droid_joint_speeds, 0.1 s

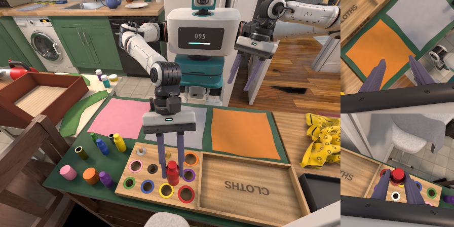R joints 104 3 -106 48 -87 59 32, 727 -9 139, 55 15 -82, 27 -96 0, 35. L joints 122 65 -88 139 109 -85 42, 332 180 178, 28 -19 -94, -56 -83 0, 62. Torso joints 206. Base. Camera 913 46 553, -69 -19 -70, -22 97 -5

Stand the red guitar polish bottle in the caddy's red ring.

[-0.28, -0.54, 0.07, -0.85, 0.07, -0.06, -0.43, 0.80, 0.00, 0.00, 0.00, 0.00, 0.00, 0.00, 0.01, 0.52, 0.000, 0.000, 0.000, 0.00]
